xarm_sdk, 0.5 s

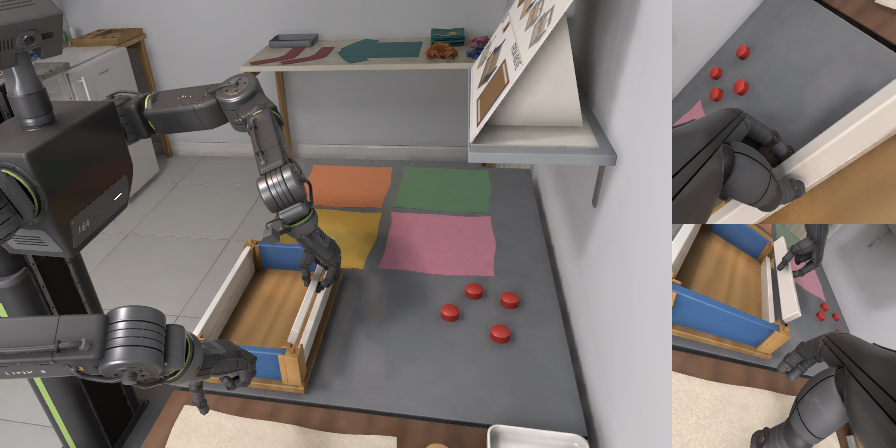R 507 -332 128, 0 0 -100, 51 86 0, 58, tips 12 4 105, 20 74 106, 6 74 105, -8 34 55, -18 33 50. L 568 -45 104, -30 0 -96, -95 -8 29, 9, tips 13 -27 105, 21 -47 106, 5 -49 105, -8 -36 47, -18 -35 43. Base. Camera 812 -799 713, -21 83 -52, 98 21 -7
right.set_servo_cartesian([506.6, -331.7, 127.5, 179.8, 0.2, 149.5])
right.set_gripper_position(606)
right.move_thumb(12.4, 4.1, 104.6)
right.move_index(20.0, 74.1, 105.7)
right.move_middle(5.6, 74.3, 104.9)
right.move_ring(-8.1, 34.2, 55.2)
right.move_little(-17.5, 33.0, 50.2)
left.set_servo_cartesian([567.6, -45.4, 104.2, 162.9, 1.3, -85.8])
left.set_gripper_position(95)
left.move_thumb(13.0, -26.6, 104.9)
left.move_index(20.8, -47.1, 105.9)
left.move_middle(5.5, -49.2, 105.4)
left.move_ring(-8.1, -35.8, 46.6)
left.move_little(-18.3, -34.7, 42.6)
base.move(0.0, 0.0, 0.0)

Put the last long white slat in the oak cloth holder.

right.move_thumb(12.5, 5.0, 104.5)
right.move_index(20.0, 73.4, 105.6)
right.move_middle(4.8, 73.7, 104.9)
right.move_little(-17.3, 33.0, 50.3)
left.set_servo_cartesian([567.5, -46.0, 97.8, 162.0, 1.4, -85.8])
left.set_gripper_position(0)
left.move_thumb(17.4, -45.4, 98.0)
left.move_index(17.0, -32.6, 99.7)
left.move_middle(5.0, -44.3, 103.1)
left.move_ring(-8.2, -35.0, 47.1)
left.move_little(-17.9, -34.0, 43.2)
